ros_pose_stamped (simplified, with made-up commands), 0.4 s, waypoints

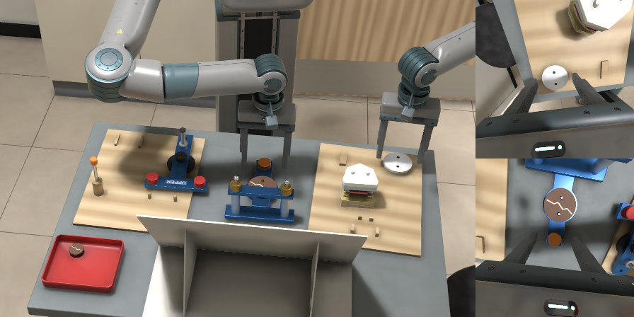R 476 -40 33, 0 0 -100, -17 -99 0, 84. L 492 281 48, 0 0 -100, -26 -97 0, 84. Base. Camera 1819 -236 1342, -72 7 -69, 8 100 1
right_pose: {position: {x: 0.4755, y: -0.0402, z: 0.0333}, orientation: {x: 0.996, y: -0.085, z: -0.002, w: 0.002}}
right_gripper: {position: 0.0844}
left_pose: {position: {x: 0.4921, y: 0.2815, z: 0.0476}, orientation: {x: 0.992, y: -0.129, z: 0.002, w: 0.002}}
left_gripper: {position: 0.0843}
base: {forward: 0.0000, left: 0.0000, turn_left: 0.000}

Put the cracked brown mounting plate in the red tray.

right_pose: {position: {x: 0.5119, y: -0.0466, z: 0.0581}, orientation: {x: 0.996, y: -0.085, z: -0.003, w: 0.000}}
left_pose: {position: {x: 0.4918, y: 0.2807, z: 0.0481}, orientation: {x: 0.992, y: -0.129, z: 0.003, w: 0.002}}
base: {forward: -0.0002, left: -0.0003, turn_left: 0.000}
